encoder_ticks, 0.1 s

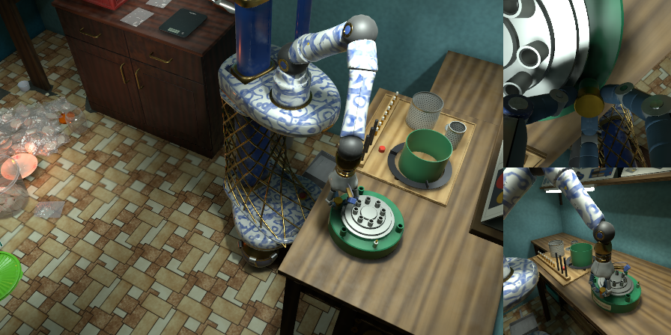R joints -7 42 -34 109 36 40 100, 477 -154 98, 0 0 -100, -86 -51 0, 24, tips 0 -19 146, 19 12 147, -14 11 147. Torso joints 588. Base. Camera 1014 -939 1340, -51 40 -76, 62 78 0
1973,2527,1656,3287,2460,2505,3183,24,0,-19,146,19,12,147,-14,11,147,588,0,0,2048

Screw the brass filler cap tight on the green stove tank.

1976,2523,1662,3286,2451,2505,3163,26,0,-21,146,19,13,146,-17,11,147,588,0,0,2048
